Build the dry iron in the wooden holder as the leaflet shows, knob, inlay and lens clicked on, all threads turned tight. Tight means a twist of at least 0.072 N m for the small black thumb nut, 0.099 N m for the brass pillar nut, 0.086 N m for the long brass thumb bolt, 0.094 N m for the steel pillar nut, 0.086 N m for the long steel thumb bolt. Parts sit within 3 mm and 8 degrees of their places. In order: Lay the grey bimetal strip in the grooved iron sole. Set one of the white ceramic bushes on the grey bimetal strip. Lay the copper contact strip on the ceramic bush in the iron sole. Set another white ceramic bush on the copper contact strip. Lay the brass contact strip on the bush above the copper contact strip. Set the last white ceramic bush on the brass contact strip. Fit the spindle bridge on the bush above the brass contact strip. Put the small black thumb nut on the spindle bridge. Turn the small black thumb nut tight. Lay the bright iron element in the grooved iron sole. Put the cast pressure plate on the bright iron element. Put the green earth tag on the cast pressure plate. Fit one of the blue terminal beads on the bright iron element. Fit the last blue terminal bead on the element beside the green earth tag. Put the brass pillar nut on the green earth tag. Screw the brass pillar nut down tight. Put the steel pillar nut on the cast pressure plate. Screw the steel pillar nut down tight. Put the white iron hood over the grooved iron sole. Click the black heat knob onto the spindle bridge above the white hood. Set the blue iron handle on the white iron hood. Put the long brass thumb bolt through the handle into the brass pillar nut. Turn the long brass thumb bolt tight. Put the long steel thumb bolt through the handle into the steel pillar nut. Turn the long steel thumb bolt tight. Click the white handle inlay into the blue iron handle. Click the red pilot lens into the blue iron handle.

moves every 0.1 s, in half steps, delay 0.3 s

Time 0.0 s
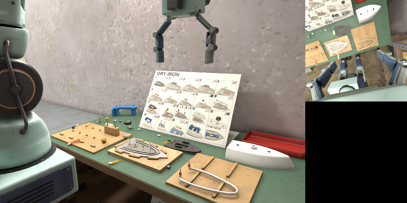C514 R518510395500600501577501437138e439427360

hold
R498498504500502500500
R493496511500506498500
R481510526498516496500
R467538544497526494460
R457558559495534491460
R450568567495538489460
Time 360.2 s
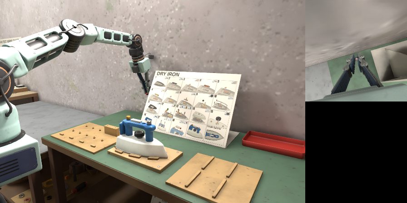C514 R490552544521594527578501438011e422486455

R475476386492468501500
R473492384492466503500
R475500384492466503500e479430441
R477502385492466503500
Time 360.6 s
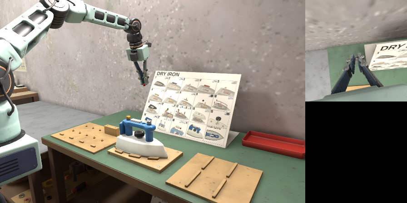C514 R486538525515595528589499454011e413466447

R475502386492466503500
R477502385494466501500
R475502382494466501500
R477500383494466503500
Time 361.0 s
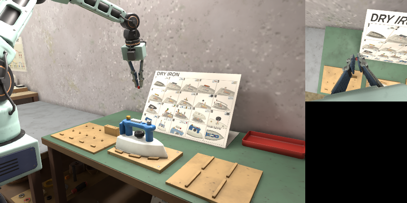C514 R480538499507596527598499478011e408448432

R489500382496460504500e509470437
R504502382498452504500
R519502383499446506500
R535502385501440506500
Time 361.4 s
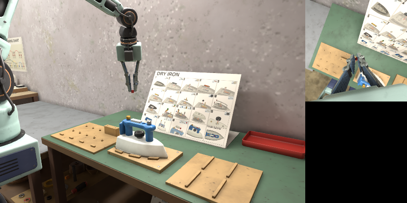C514 R476538477501597526600499500011e408436415

R543506388504436504500
R543514392506438505500
R537536402507444505500e565524512
R534558415508452503500e568532518
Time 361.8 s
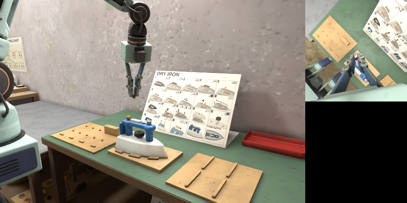C514 R480538448486596524589502546011e414433405

R523566444506468503500e556530517
R511558471502484500500e539524515
R503536488
R502518498
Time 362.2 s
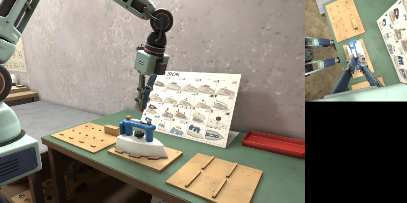C514 R487546430475594522567500574011e428438406

hold
hold
R500500500
hold
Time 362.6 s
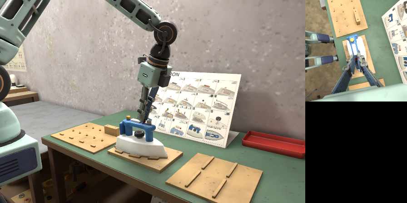C514 R489555426473594521562500579011e434442408

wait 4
R500502500500498500500
R500504500
R500506500
R500506500
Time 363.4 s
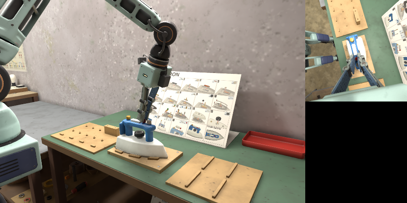C514 R489555426473594521562500579011e434442408

hold
R500502500
hold
hold
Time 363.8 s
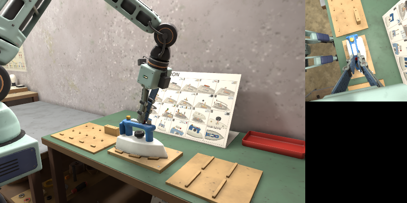C514 R489556426473594521561500579011e435442409

R500502500
R500504500
R500506500
R500510500
R500514502
R498518502
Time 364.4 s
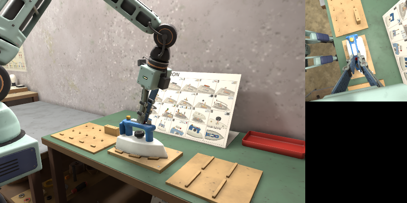C514 R489556426473594521561500579011e435442409

R498520502
hold
R500520502
hold
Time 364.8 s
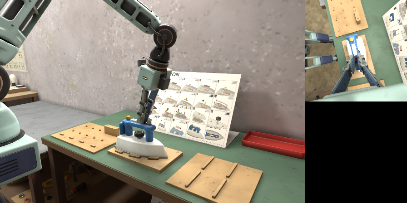C514 R489557426473594521561499579011e435443409

hold
R500518502
R500514502
R500508500
R500502500
R502498500
R502496500
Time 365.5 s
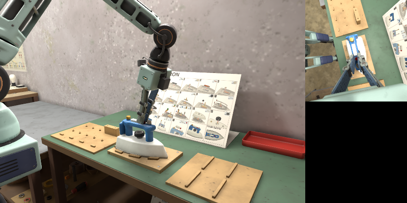C514 R489557426473594521561500579011e435443409

R502494500
hold
hold
R500494500502500500510
R500494498502500500508
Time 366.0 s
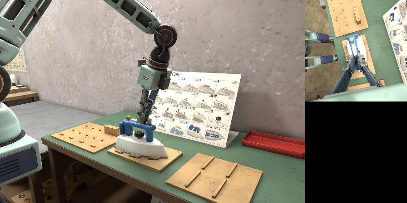C514 R489557426473594521561500579011e435442409

hold
R500500500
R496486500498500500540
R489456495498500500540
R478426485500500500540
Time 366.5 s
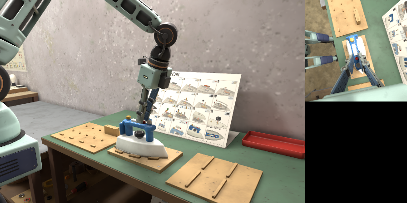C514 R489556426473594522561499579019e435442408

R462404480
R458412477e439462453
R464438482
R479470490
